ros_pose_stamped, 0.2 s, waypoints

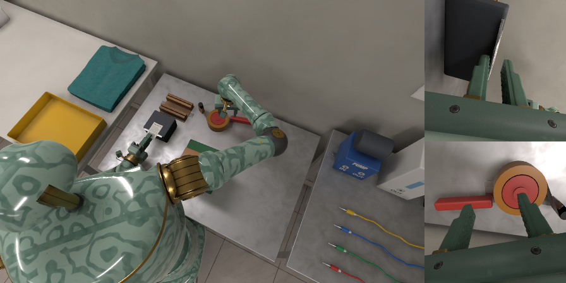R 388 -498 880, 0 0 -100, 39 92 0, 56. L 441 -126 800, 67 -73 -13, 10 -9 99, 17. Base. Camera -143 -255 1887, 39 -12 -91, -34 -94 -2
right_pose: {position: {x: 0.3882, y: -0.4978, z: 0.8802}, orientation: {x: 0.198, y: 0.980, z: 0.002, w: 0.000}}
right_gripper: {position: 0.0558}
left_pose: {position: {x: 0.4412, y: -0.1256, z: 0.8002}, orientation: {x: 0.699, y: 0.277, z: 0.238, w: 0.615}}
left_gripper: {position: 0.0169}
base: {forward: 0.0000, left: 0.0000, turn_left: 0.000}

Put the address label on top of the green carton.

right_pose: {position: {x: 0.3885, y: -0.4978, z: 0.8802}, orientation: {x: 0.198, y: 0.980, z: 0.001, w: -0.001}}
left_pose: {position: {x: 0.4412, y: -0.1252, z: 0.7999}, orientation: {x: 0.700, y: 0.277, z: 0.238, w: 0.614}}
left_gripper: {position: 0.0154}
